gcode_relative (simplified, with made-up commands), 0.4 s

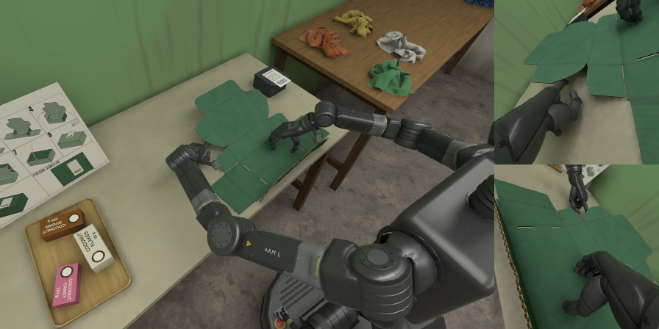R 550 -63 797, 1 1 -100, 67 75 1, 60, tips 15 6 124, 21 80 125, 4 81 125, -12 83 122, -27 85 109. L 658 245 766, 7 -8 -99, -71 69 -11, 0, tips 39 -83 86, 27 -143 97, 5 -41 64, -10 -38 58, -13 -29 85. Base. Camera 62 534 1644, 46 -40 -79, -55 -83 10

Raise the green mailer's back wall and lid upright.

T1 G91 G1 X0.0 Y0.0 Z0.0 A0.0 B0.0 C0.0 S44.9
T1 M100 (thumb) 0.1 -3.1 0.7
T1 M100 (index) 0.0 2.4 -0.2
T2 G91 G1 X-0.6 Y-13.6 Z27.2 A-9.0 B-8.8 C-5.8 S0.0
T2 M100 (index) -0.2 -0.8 -1.2
T2 M100 (little) -1.0 0.7 -4.3
